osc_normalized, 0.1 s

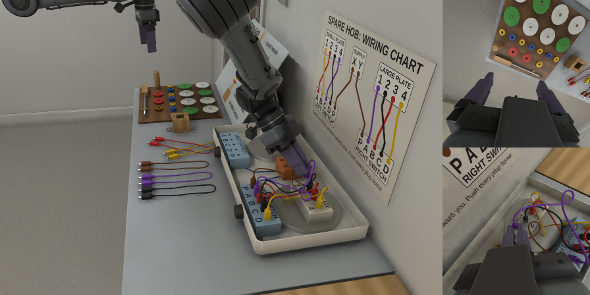R 398 -462 94, 37 -58 -73, -84 -54 0, 11. L 214 239 215, 0 0 -100, 0 -100 0, 94. Base. Camera -61 -1012 589, 35 77 -54, 91 -40 1

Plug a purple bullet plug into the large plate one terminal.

[0.000, 0.000, 0.000, 0.000, 0.000, 0.000, 1.00, 0.000, 0.000, 0.000, 0.000, 0.000, 0.000, -1.00, 0.000, 0.000, 0.000]
